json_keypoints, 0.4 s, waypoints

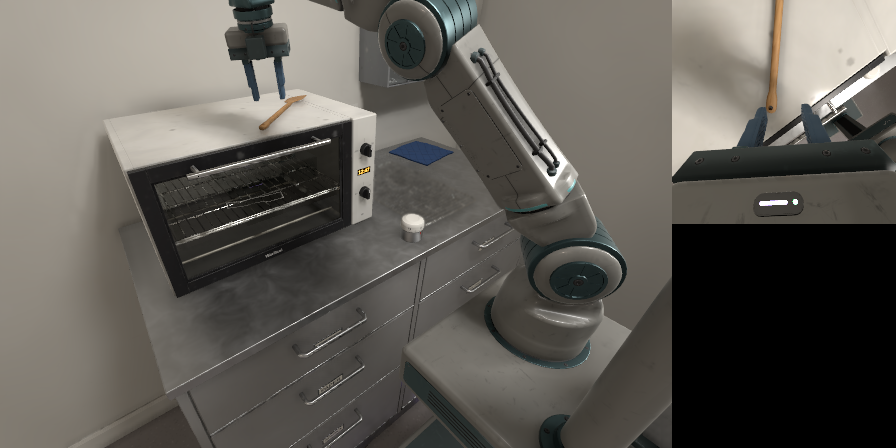R 616 198 1294, 10 -12 -99, -56 -83 5, 44. Camera -58 503 1444, 69 -48 -55, -58 -81 -2
{"arm": {"points": [604.0, 212.5, 1412.6, 633.7, 224.1, 1292.6, 598.1, 171.4, 1295.6]}}

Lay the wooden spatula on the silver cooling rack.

{"arm": {"points": [619.2, 178.8, 1413.1, 649.4, 193.4, 1293.6, 604.3, 148.4, 1293.7]}}
